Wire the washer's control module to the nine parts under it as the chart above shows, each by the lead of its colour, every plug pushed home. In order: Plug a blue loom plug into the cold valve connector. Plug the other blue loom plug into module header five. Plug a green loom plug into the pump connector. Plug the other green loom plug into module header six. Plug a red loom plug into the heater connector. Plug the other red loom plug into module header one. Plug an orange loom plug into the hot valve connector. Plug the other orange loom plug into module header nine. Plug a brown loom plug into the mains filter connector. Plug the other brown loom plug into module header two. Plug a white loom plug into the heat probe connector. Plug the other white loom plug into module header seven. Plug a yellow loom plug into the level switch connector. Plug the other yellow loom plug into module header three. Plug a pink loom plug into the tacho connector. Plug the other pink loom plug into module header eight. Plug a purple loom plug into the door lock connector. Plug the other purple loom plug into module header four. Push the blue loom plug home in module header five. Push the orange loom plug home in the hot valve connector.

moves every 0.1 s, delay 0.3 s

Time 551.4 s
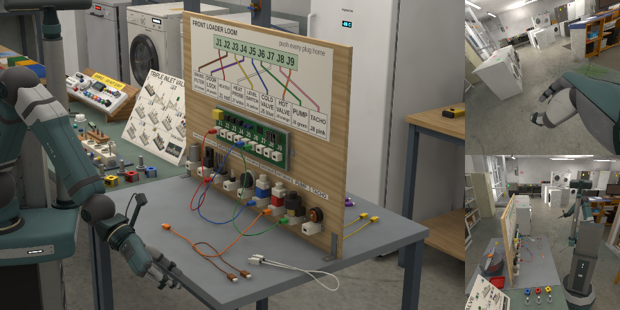C519 R468689590581558509504511401018t515524624i515570626m506544575e372597654

B549503573
B552504575
R501500500 B555504579
R501500501 B558505582
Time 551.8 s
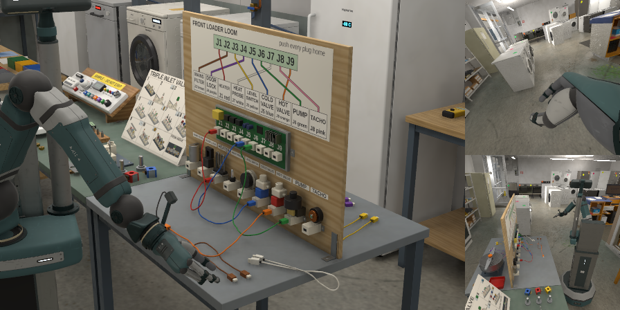C519 R489689597578558524521511403018t515524624i515570626m506544575e382597643

B560505584
B561506585
B561506584
B562506583
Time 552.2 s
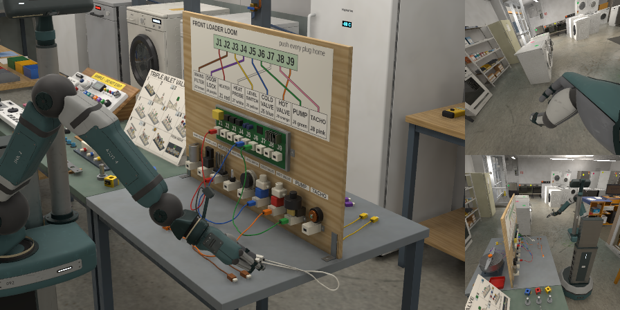C519 R510689609572558539540511409018t515524624i515570626m506544575e398597632

B562506582
B561506580
B560506578
B558505575
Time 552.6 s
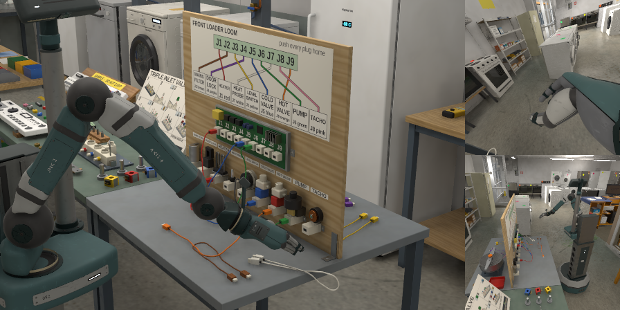C519 R536689633557558558565511425018t515524624i515570626m506544575e419597624

B555505571
B552505568
B549504564
B546504559
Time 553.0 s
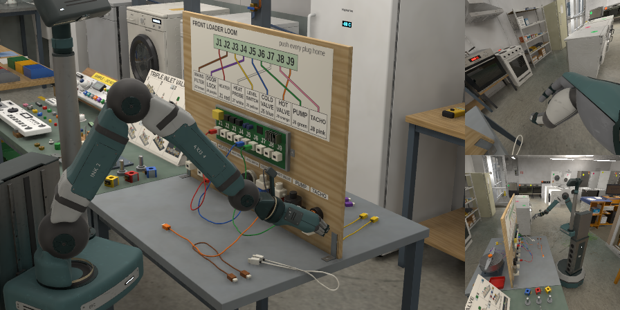C519 R552689658542558570581511443018t515524624i515570626m506544575e441597621

R500500499 B542503555
B538503549
B533503542
B528502534
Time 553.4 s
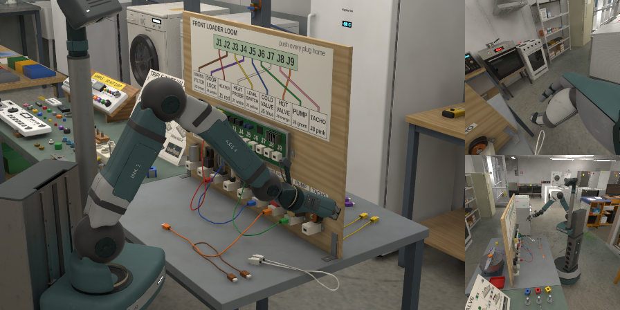C519 R560689679528558576590511458018t515524624i515570626m506544575e460597622

R500500499 B523502525
B517502519
B512501513
R499499500 B506501506
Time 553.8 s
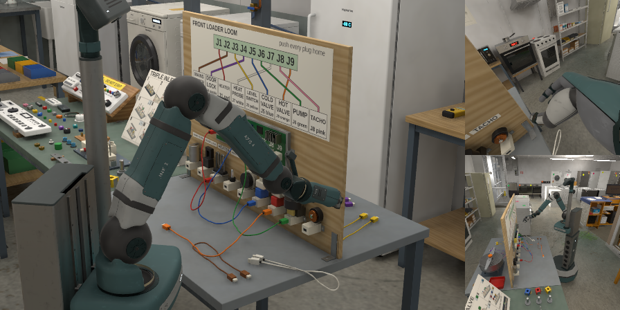C519 R562689696517558580595511471018t515524624i515570626m506544575e472597626

hold
hold
hold
hold
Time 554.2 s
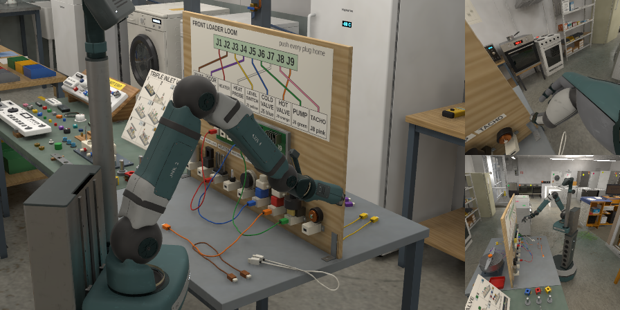C519 R564689701514558580596511475018t515524624i515570626m506544575e477597627

hold
R500500499
hold
hold
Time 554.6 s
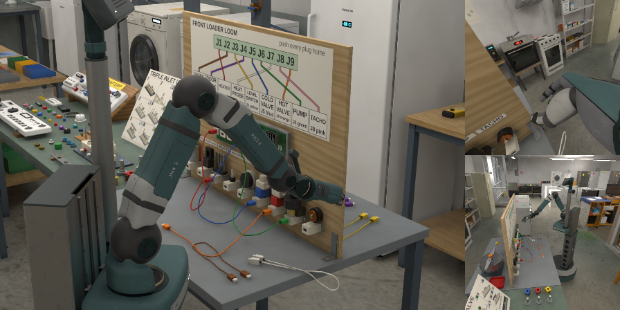C519 R564689701514558580596511476018t515524624i515570626m506544575e477597627

R487501496500499500500
R472502491500498500500
R458502486501497499500
R449504484501496499500
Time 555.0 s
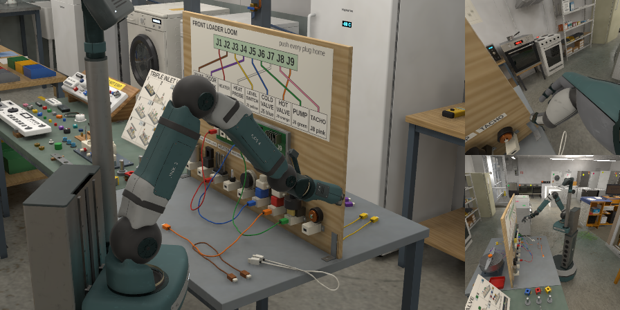C519 R564689701514558580596511476018t515524624i515570626m506544575e477597627

R444508489501494499500
R442511500501492499500
R448514518502489499500
R455517535502487498500
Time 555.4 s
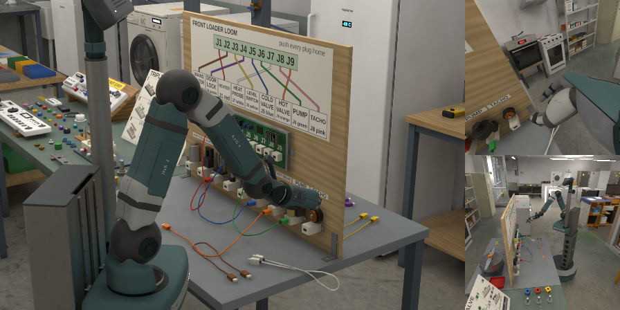C519 R544691695510557581598510481018t515524624i515570626m506544575e468592623

R458519543502487498500
R459518545503487499500
R457517544503487499500
R454518542503487498500
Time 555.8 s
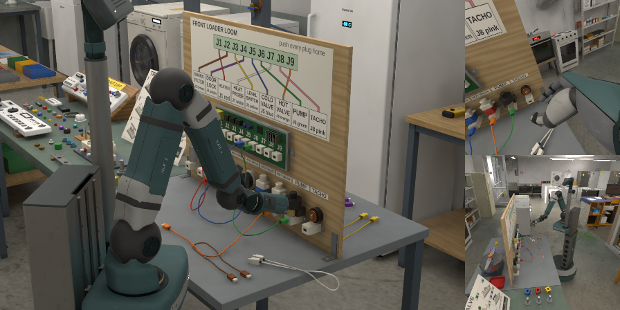C519 R523697704499555583600507497018t515524624i515570626m506544575e465592625

R453518540503487498500
R451518538504487499500
R449517535504487499500
R448517532503487499500
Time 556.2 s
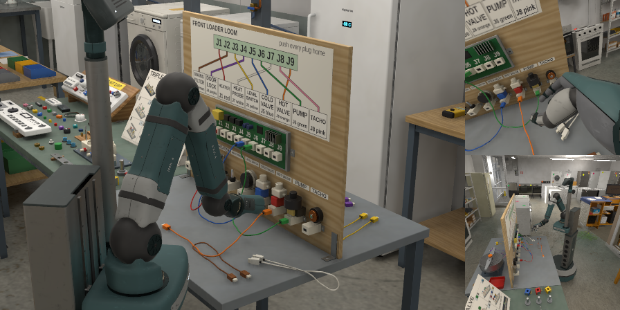C519 R505705722484552584599504516018t515524624i515570626m506544575e466598639

R447517530503487499500
R445517527503488499500
R443516525504488500500
R444518523504488500500
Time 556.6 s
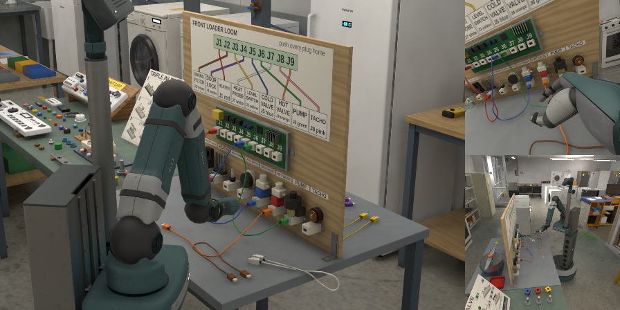C519 R487711735472549582595502532018t515524624i515570626m506544575e463605652

R451526520503490500500
R462532516502492500500
R478534509501495500500
R492530503
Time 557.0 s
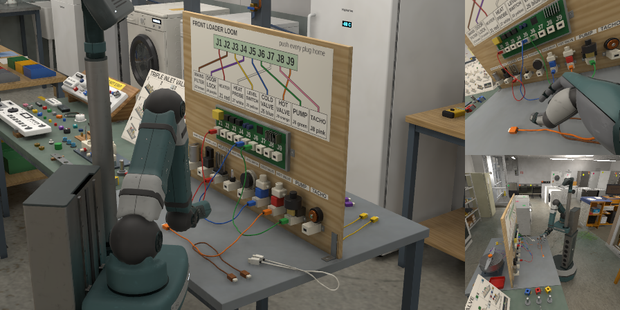C519 R461720747456545578587498550018t515524624i515570626m506544575e456613664

R498517500
hold
R500500500
hold
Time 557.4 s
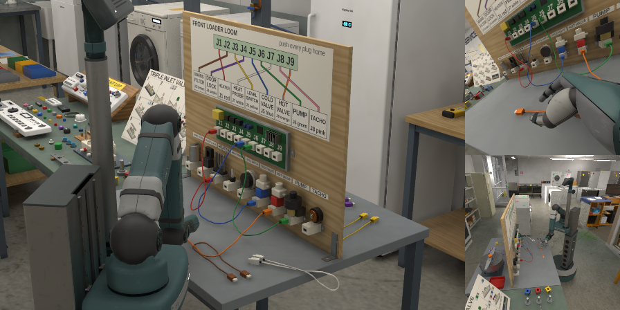C519 R453732750452544576584498554018t515524624i515570626m506544575e453626675

R500501502
R496503512499499500500
R492505525498498499500
R490507535497497499500
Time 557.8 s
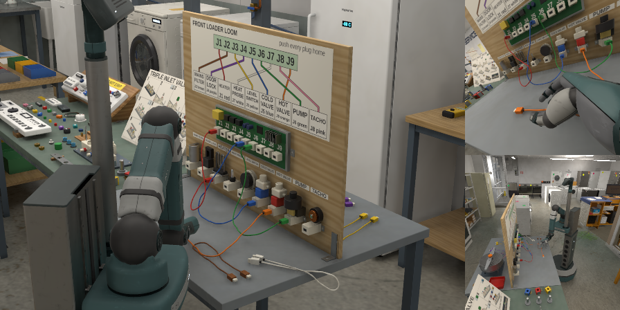C519 R453733750452544576584498554018t515524624i515570626m506544575e453627676

R489509538496497499500
R487514535497497499500
R487517530498497499500
R491516520499498500500
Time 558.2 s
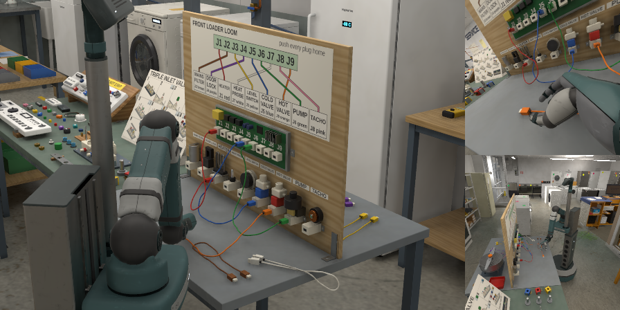C519 R450736762450547573582499557018t515524624i515570626m506544575e451631678

R495511510
R498506503
hold
hold
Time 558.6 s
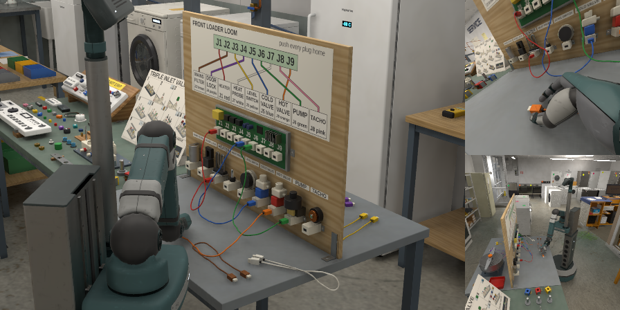C519 R445743773447549569580500561018t515524624i515570626m506544575e449639682

hold
Rt500506500i500493500
hold
Ri500493500
Rt500505500i501493500
Rt500504500i501493500
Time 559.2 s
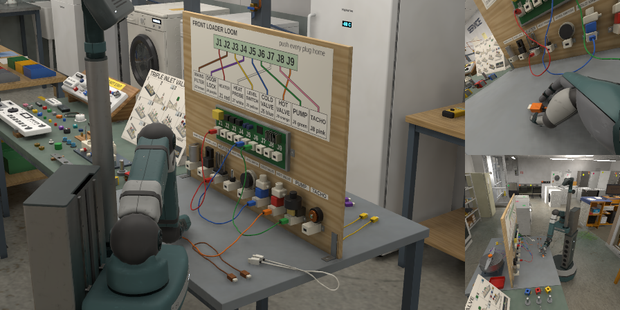C519 R445744774447549569580500561018t515524624i515570626m506544575e448641683

Rt500504500i501493500
Rt500503499i500495498m500500499
Rt501507498i501492497m500500497
Rt501511496i502489495
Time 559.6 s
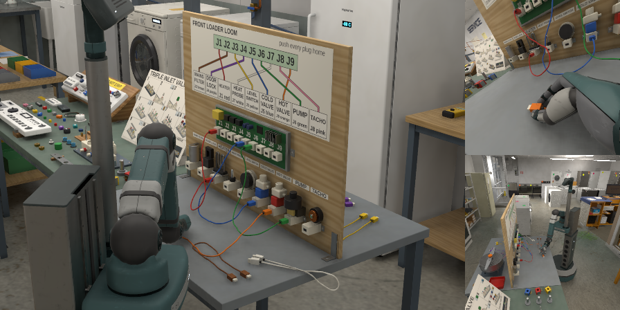C519 R445744774447549569580500561007t515530625i516561626m506544575e448641683

Rm500500497
Rt501513497i502489497m500500497
Rt501512497m500500497
Rm500500497
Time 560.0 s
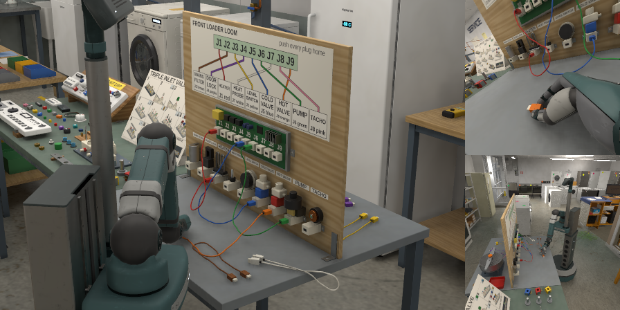C519 R445744774447549569580500561006t515530625i516559626m506544573e448641683

hold
Ri501488496m500500497
R499496499t501516495i502483493m500500497
R498490498t502519494i503481492
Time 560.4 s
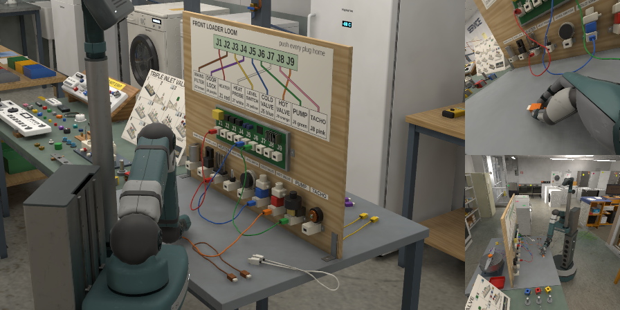C519 R445744774447549569580500561005t515531624i516559626m506544569e448641683

R499478495m500500497
R501464492501500500500m500500497
R511457486502503502500
R526455480503506503500
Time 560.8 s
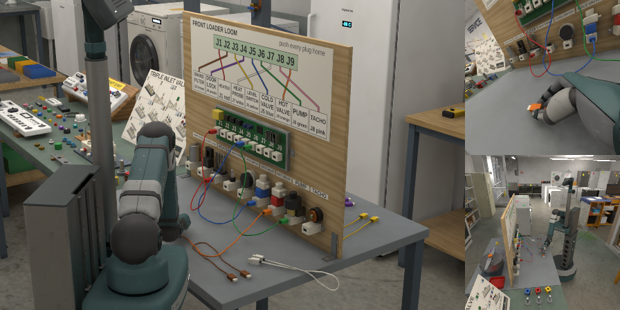C519 R444742773447549569579500561005t515531624i516558626m506544566e448639682

R536456476504508504500
R538457474505509504500
R538457472506509504500
R537456471506509504500
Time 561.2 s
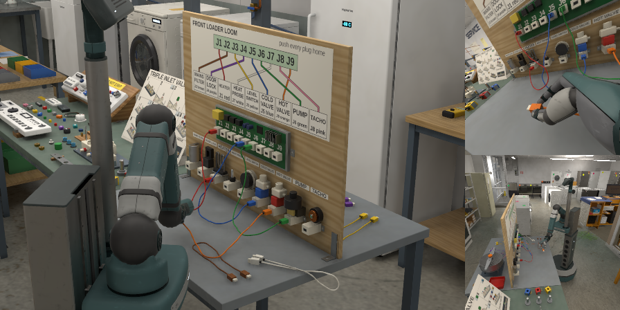C519 R450725768449546573582500557005t515531624i516558626m506544563e450624674

R536456470505509504500
R535457469505509504500
R534456468506509504500
R533455467506509504500
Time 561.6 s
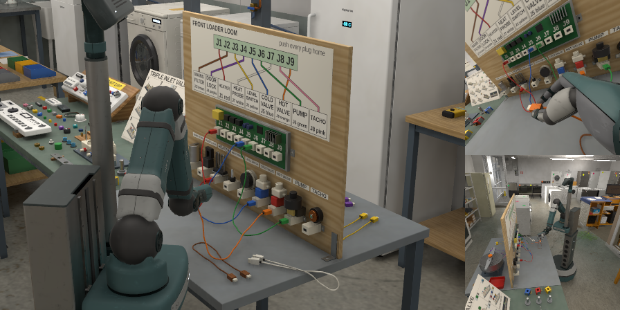C519 R466706756457537583589501545005t515531624i516558626m506544563e456610660

R530456466506509504500
R529456466506509503500
R525460469506508502500
R519468475505507502500
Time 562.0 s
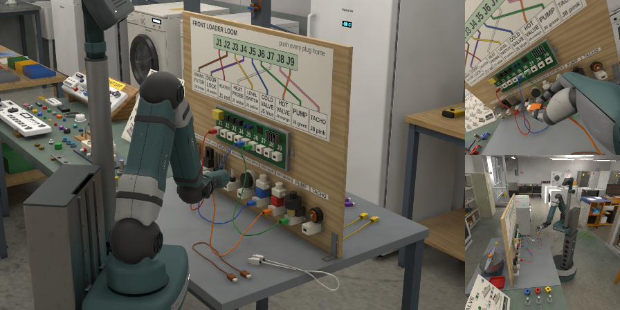C519 R481686742468528590594504533005t515531624i516558626m506544563e457597642

R513480484503504502500
R506491493501502501500
hold
hold
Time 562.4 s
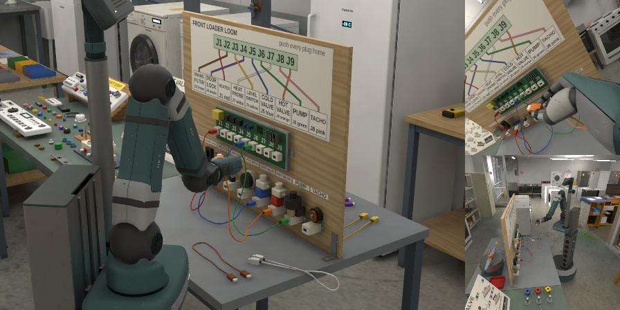C519 R490671730477520595597505523005t515531624i516558626m506544563e453590625

hold
hold
hold
B499500499
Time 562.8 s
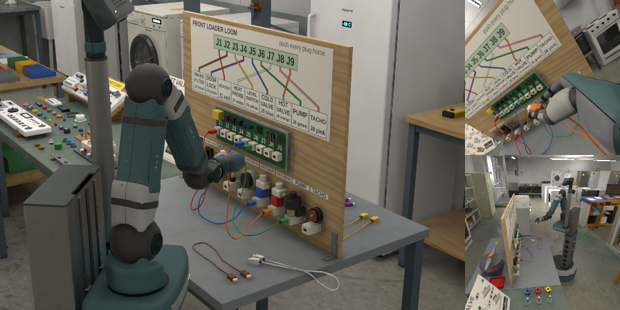C519 R492667727479518596598506520005t515531624i516558626m506544563e452589622

B496500495
B489500487
B480500479
B472500474
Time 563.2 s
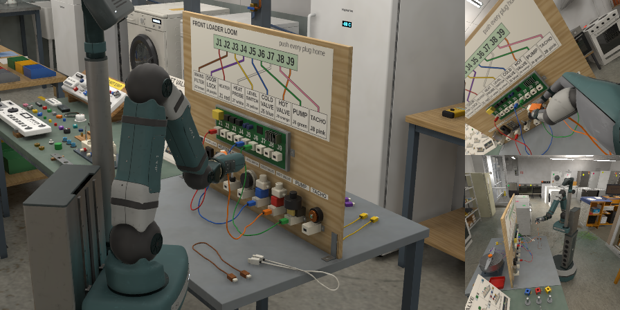C519 R493667727479518596598506520005t515531624i516558626m506544563e452589622

R499499500 B466500468
B459501459
R501500499 B453501450
B448501443
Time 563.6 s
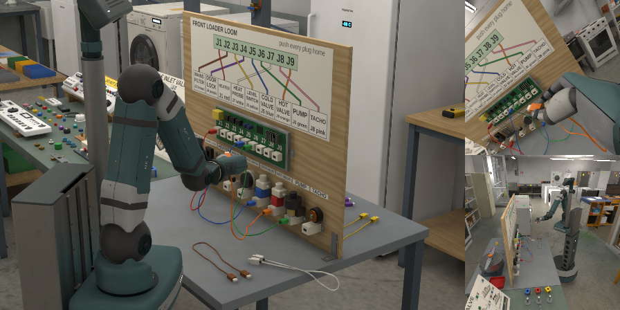C519 R495667723486518597599506513005t515531624i516558626m506544563e446589621

B444502436
R501500500500500500500 B441502429
B438503425
R500500500 B437503422
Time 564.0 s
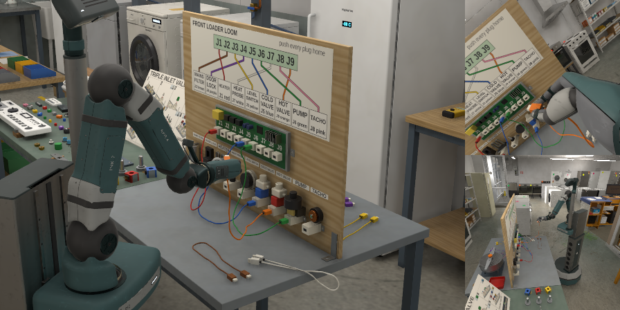C519 R494667716501518598600506498005t515531624i516558626m506544563e429589623

B437503421
B437504421
B438504420
B441504425
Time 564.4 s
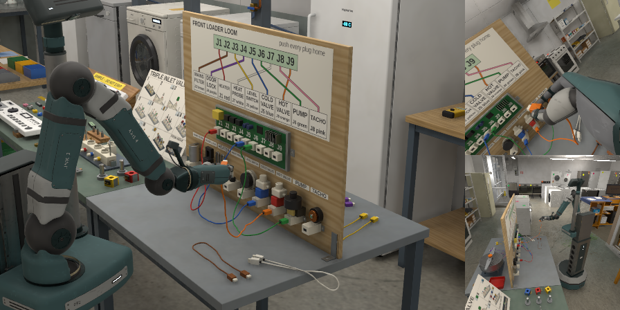C519 R491667704526518595596506473005t515531624i516558626m506544563e407589629

B444503430
B448503436
B454503441
B460502448
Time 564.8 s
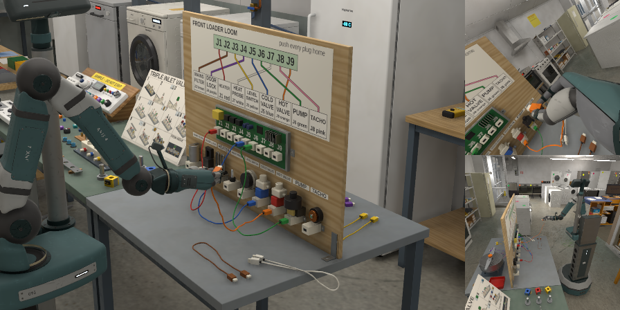C519 R485667693547518586587505451005t515531624i516558626m506544563e386589640

B467502459
R501500500 B473501467
B480501477
R500500500 B489501487
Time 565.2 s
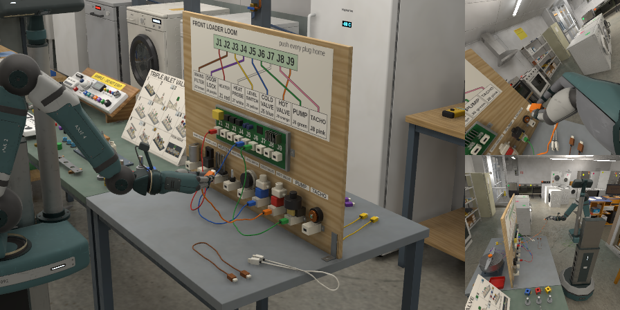C519 R480667686562518576577505436005t515531624i516558626m506544563e373589651

B495500494
R500500499 B495500496
Rt503520493i503483493m500501499 B488501493
B480501491
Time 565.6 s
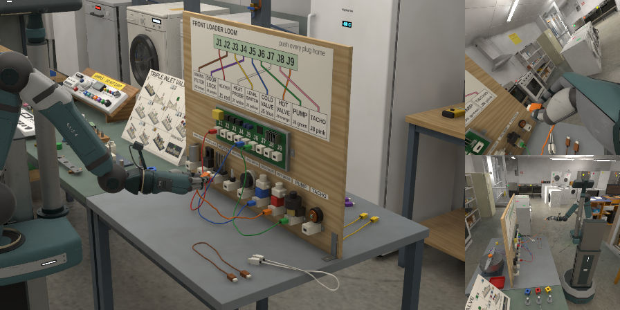C519 R477667684567518572572505431005t515531624i516558626m506544563e368589657

B472501492
B464501492
B457501489
B451501487
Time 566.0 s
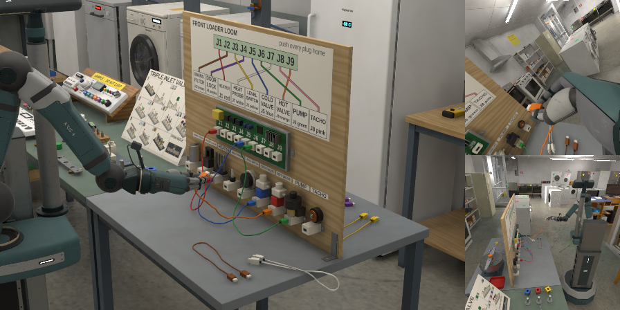C519 R476667684569518570571506430005t515531624i516558626m506545563e365589661

B446501485
B441501484
B437501482
B434501480
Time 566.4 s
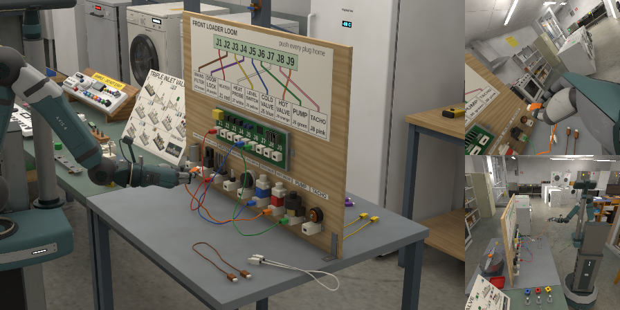C519 R469667694571518568568506427005t516532624i516559626m506545562e357589676

R500500500 B431501479
B429501478
B429501478
B430501477
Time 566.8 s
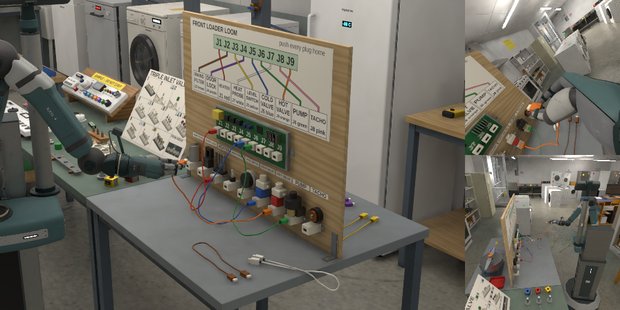C519 R458667712576518563563506422005t516532624i516559626m506545562e346589700

B431501477
B433501477
B435501478
B440501479
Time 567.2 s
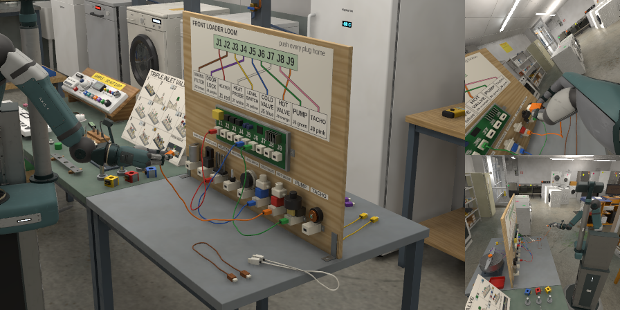C519 R448667732580518557557506418005t516532624i516559626m506545562e336589728

B444500481
B450500483
R500500500 B456500483
B462500485
